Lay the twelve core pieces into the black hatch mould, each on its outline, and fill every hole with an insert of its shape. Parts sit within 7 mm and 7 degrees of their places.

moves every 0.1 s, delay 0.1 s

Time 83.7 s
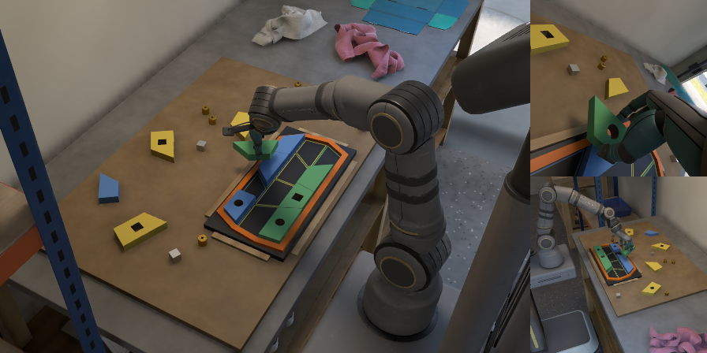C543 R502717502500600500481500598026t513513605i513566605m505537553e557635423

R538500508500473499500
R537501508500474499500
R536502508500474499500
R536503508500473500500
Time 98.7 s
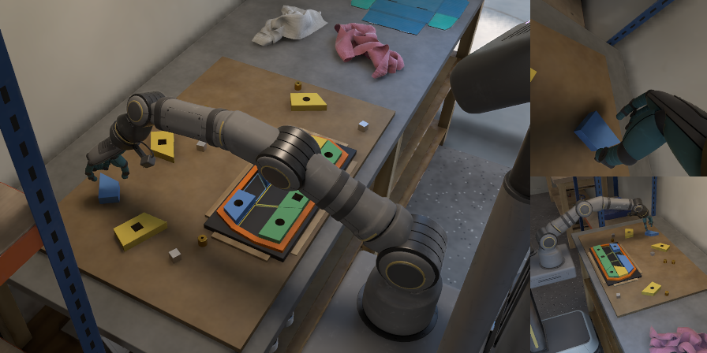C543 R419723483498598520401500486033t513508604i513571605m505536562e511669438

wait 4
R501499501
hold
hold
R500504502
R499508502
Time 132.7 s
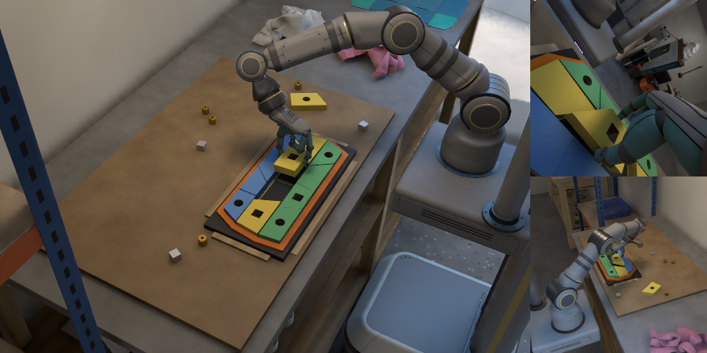C543 R518722499497597478587492452033t513507605i512568605m505538553e570661529

R500505502
R500503503501500501500
R500502503502500503500
R502502502503500505500
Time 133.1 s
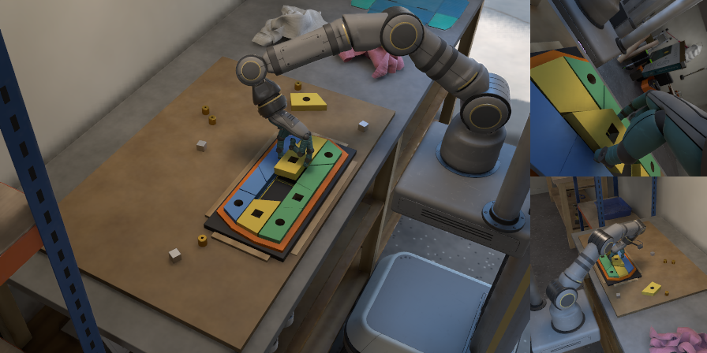C543 R518724500497598479588493453033t513507605i512568605m505538553e570661530

R503502501503500506500
R504502501502500505500t500508499i501492499
R503502502t500503500i500497500
R502502502501500502500t500499500i500501500
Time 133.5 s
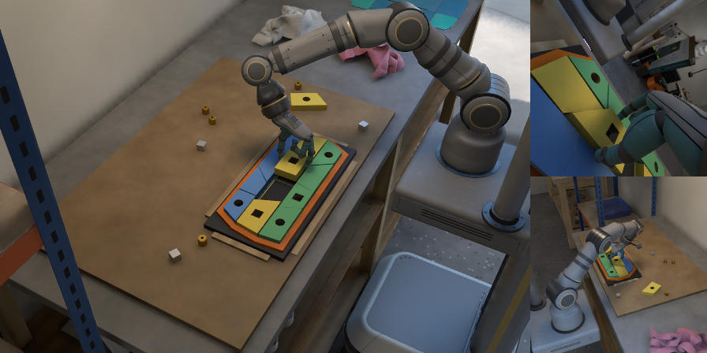C543 R518725500491598482588500453033t513507605i512568605m505538553e573657529

Rt500499500i500501500
R501500501t500498500i500502500
R501500500t500498500i500502500
Rt500497500i500503500
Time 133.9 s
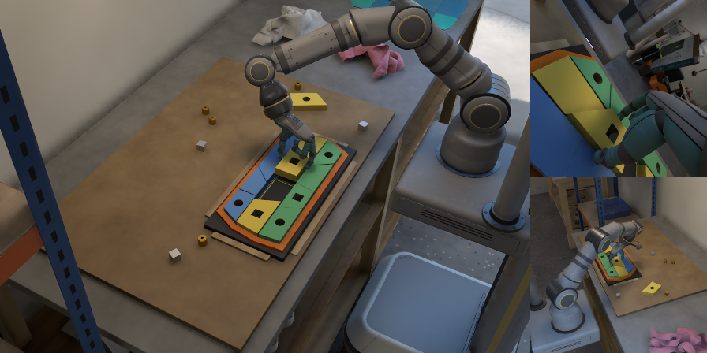C543 R519725500489598482588501453036t513505605i512570605m505538553e573657529

Rt500498500i500505500m500499503
Rt500500499m500499506
Rt500501500m500499506
R501498505500502500500t500499500i501502500m500500505
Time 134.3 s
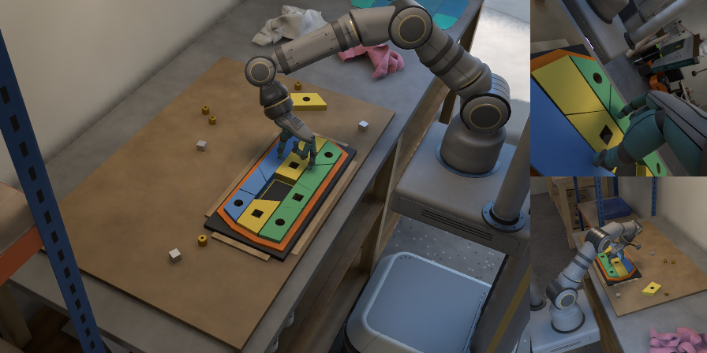C543 R519725500489598482588501453040t513503604i512575605m505536557e573657529

R502496511500504499500m500500504
R503492522501509499500
R505488534502515498500m500500502
R508485548503522497500
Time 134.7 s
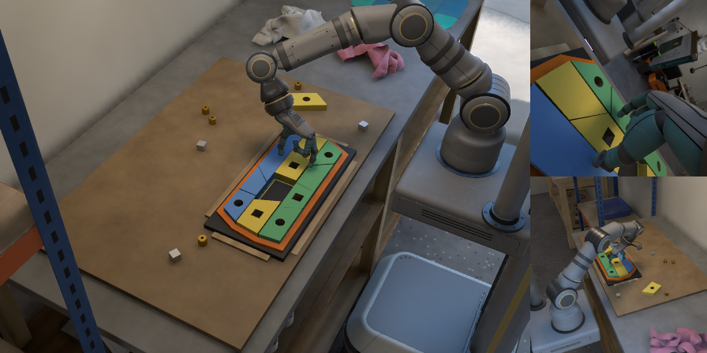C543 R519724504489598484585501447041t513502605i513576606m505536561e576654532

R510484559504527496500
R511487566504529495500
R510491569504531495500
R510496570503531495500
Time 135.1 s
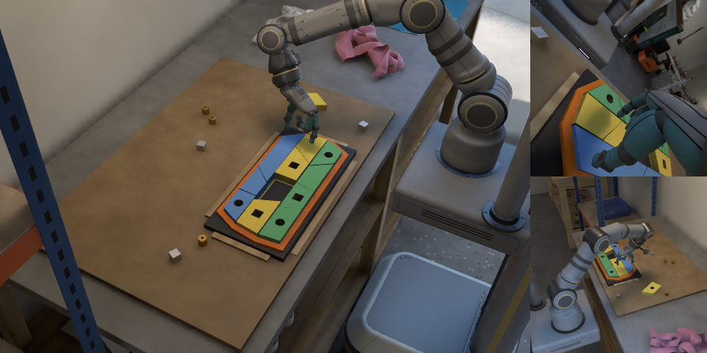C543 R523719525490599492564500423042t513502605i513576606m505536562e583650538

R510500570503531494500
R510504569503530494500
R510506567502529494500
R509508560502526495500
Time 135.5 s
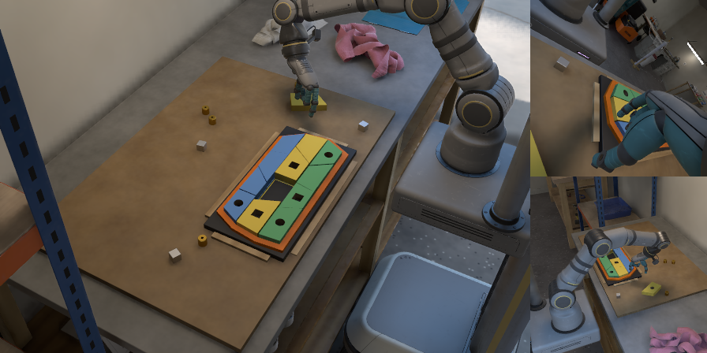C543 R526719549495600498531500405042t513502605i513576606m505536562e586651545

R507508550501522496500
R505508536501516497500
R503506523500511498500
R502504513
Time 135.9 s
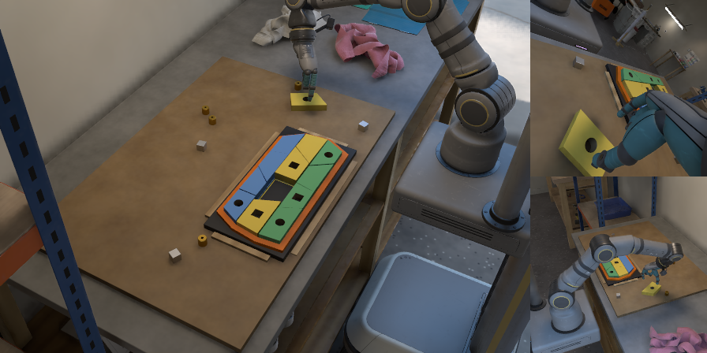C543 R529722565499600500506500400042t513502605i513576606m505536562e587653551

hold
hold
hold
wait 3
R500500499
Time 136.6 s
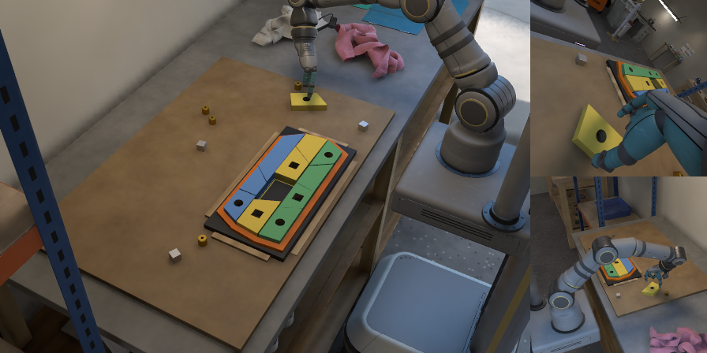C543 R529723568500600500503500400042t513502605i513576606m505536562e587654552

hold
hold
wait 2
R500504500
R500509500
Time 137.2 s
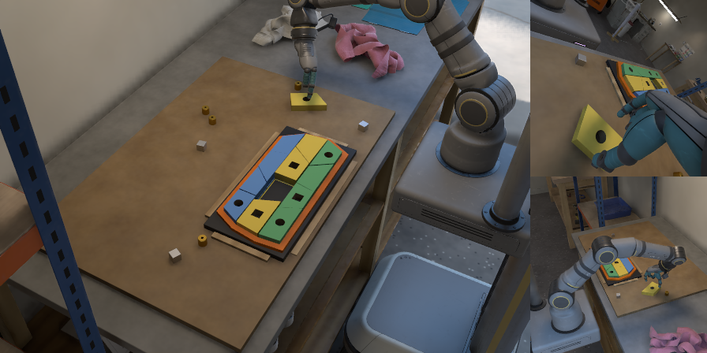C543 R529723567500600500503500400042t513502605i513576606m505536562e587654552

R500514499
R499515499
R500515499
R500514499e495503498
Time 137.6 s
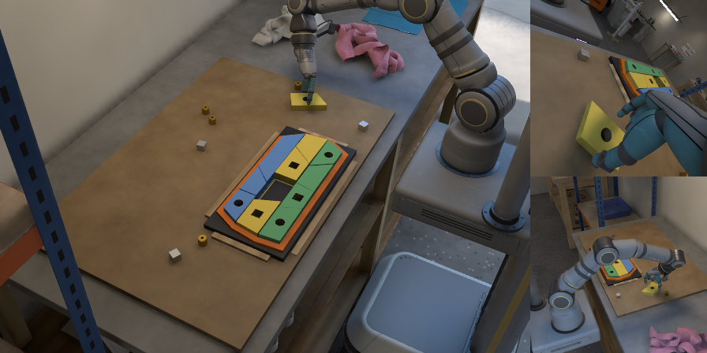C543 R529728567500600500503500400042t513502605i513576606m505536562e586655552

R500511499
R500507499t500502500i500498500
Rt500504500i500496500
R500501501i500496500
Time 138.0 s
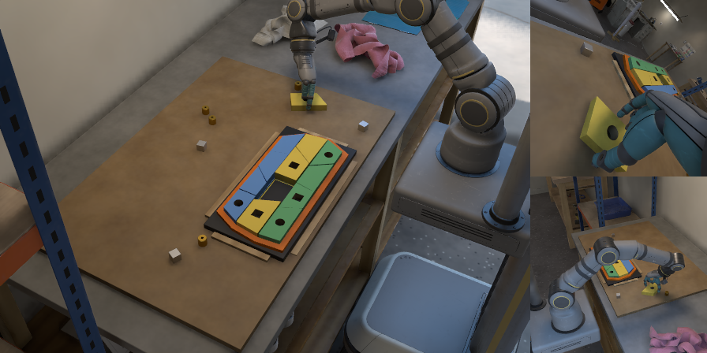C543 R529731566500600500503500400039t513503605i513574606m505536562e585656552

Rt500504500i500496500
Rt500503500i500496500
R500500500t500503500i500496500
Rt500503500i500495500
Rt500502500i500497500
Rt500506500i500494500m500500498
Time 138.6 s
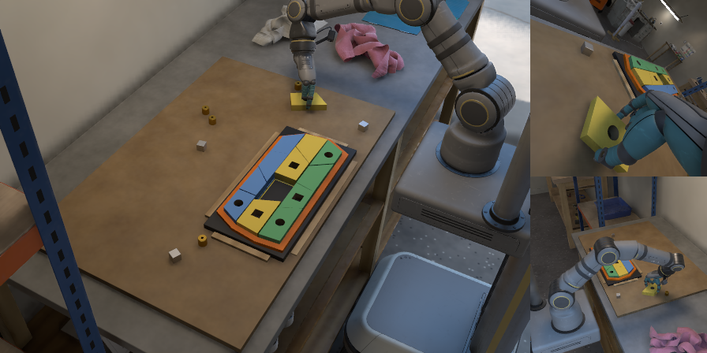C543 R529731567500600500503500400033t513507605i513569606m505536562e585656552

Rt500510499i500491499m500500497
R500499500
R500494500t501511499i501489499m500500497
R500488500m500500497
R500479501
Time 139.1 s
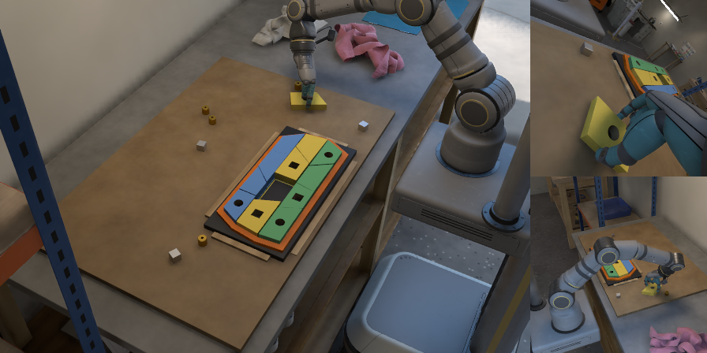C543 R529730566500600500503500400032t513508604i513569605m505536558e585655551

R500472500500501500500t500511499m500500497
R499469495500504500500
R498470488500509500500
R495478477499516499500m500501498
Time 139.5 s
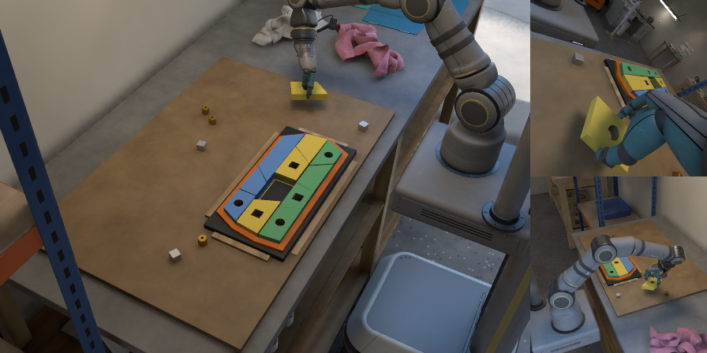C543 R528720565500600500499500400032t513508604i513569605m505536555e588652549

R493486467499524500500
R490494456498531500500
R488497449498537501500
R487499445498540501500
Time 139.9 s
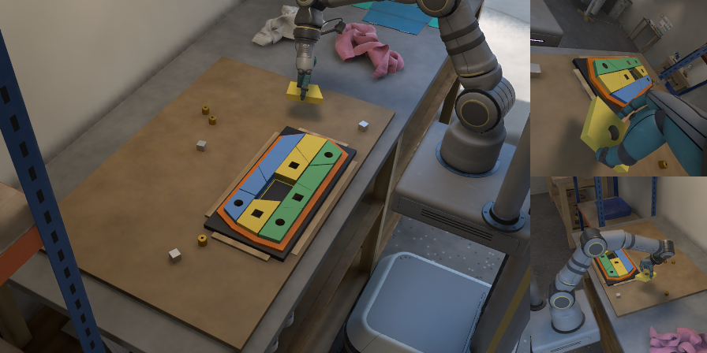C543 R525717551500600499466498406032t513508604i513569605m505537553e595644541

R487499444498541501500
R488499444499541501500
R487499444499541501500
R487500444499541501500
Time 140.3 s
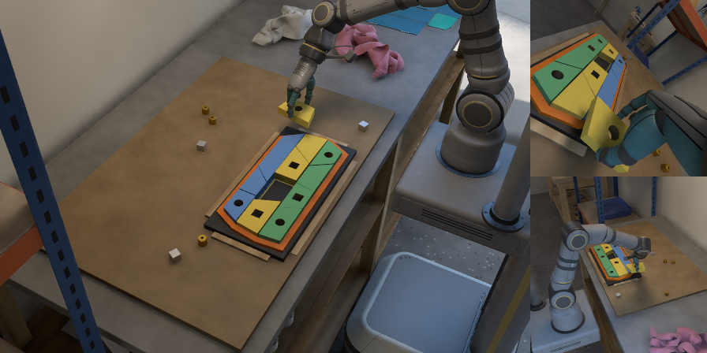C543 R520717531498600498425497433032t513508604i513569605m505537553e605637529

R487500445499540501500
R490500454499534502500
R491499463500527502500
R493499470500522502500
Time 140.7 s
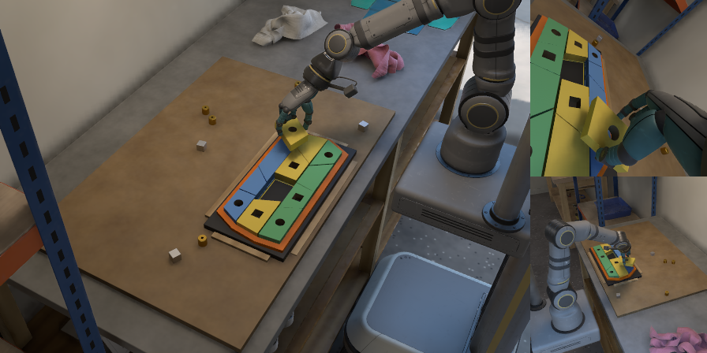C543 R517717514496600499405496470032t513508604i513569605m505537553e612635522

R493499472499521501500
R493500472499520501500
R493500473499520501500
R493501474500519501500
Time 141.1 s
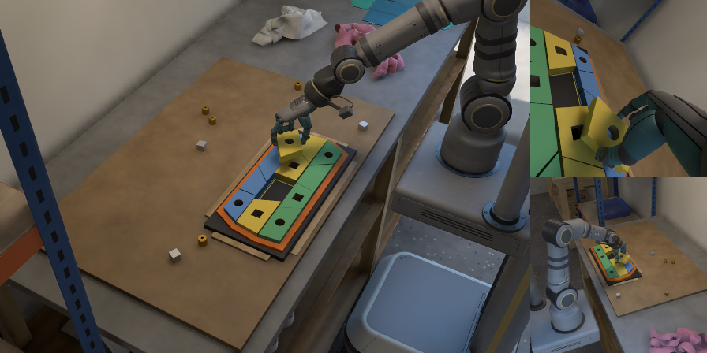C543 R514717504495600500400495493032t513508604i513569605m505537553e611635520

R493501475500520502500
R491503469500524502500
R489504461500530502500
R489506458500531503500
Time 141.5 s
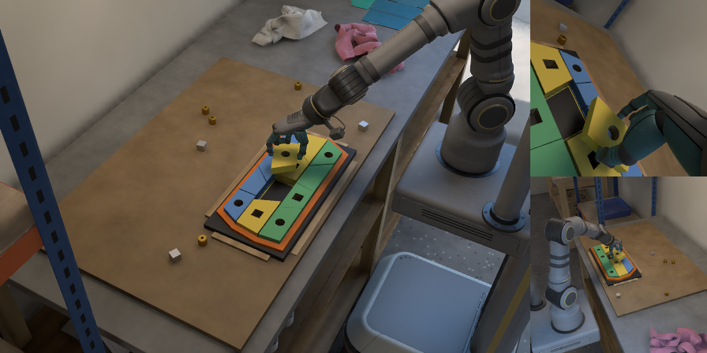C543 R512718493494600502402494520032t513508604i513569605m505537553e605636516

R490507462500528503500
R493506474500521502500
R496505484500513501500
R499503493500507500500
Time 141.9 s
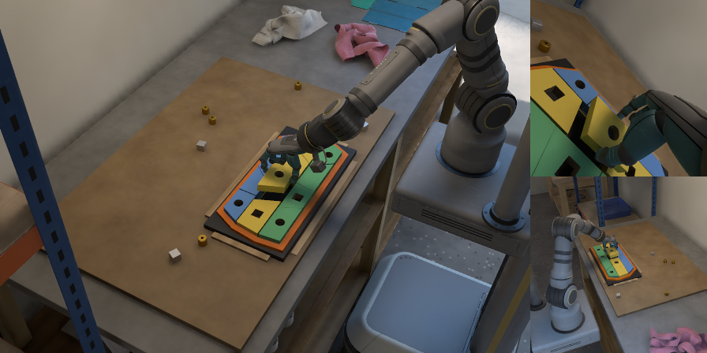C543 R509720482492600504412491547032t513508604i513569605m505537553e595641510

hold
R500500500
hold
hold
hold
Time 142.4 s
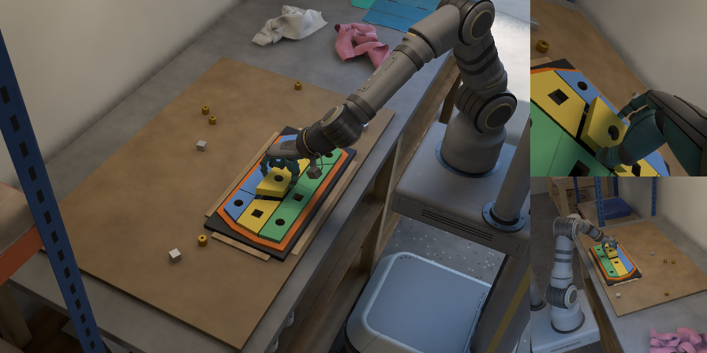C543 R509721481492600504413491549032t513508604i513569605m505537553e594641509

hold
R500499502
R500499503
hold
R500499502
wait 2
R499502500
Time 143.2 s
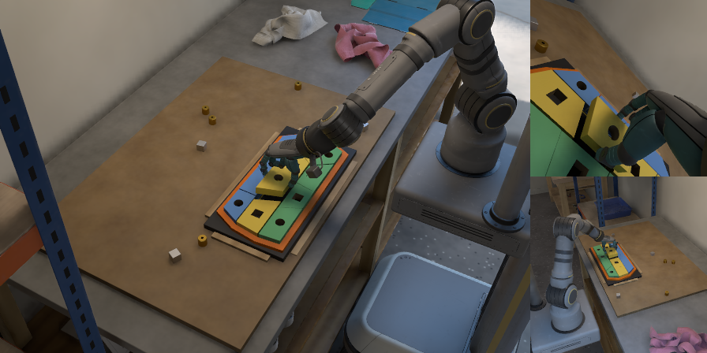C543 R509721482492600504413491549032t513508604i513569605m505537553e595641509

R499504499500500501500
R499506499
R500506500
R501505501
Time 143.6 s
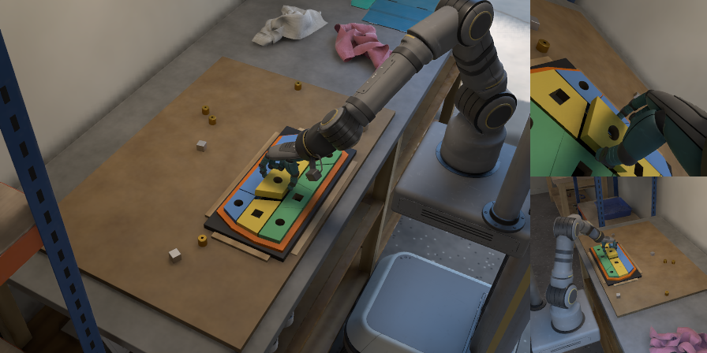C543 R508723481492600504413491549032t513508604i513569605m505537553e594642509

R503503501500500499500
R502502501499500497500
R500502501497500495500
R498503502496500494500
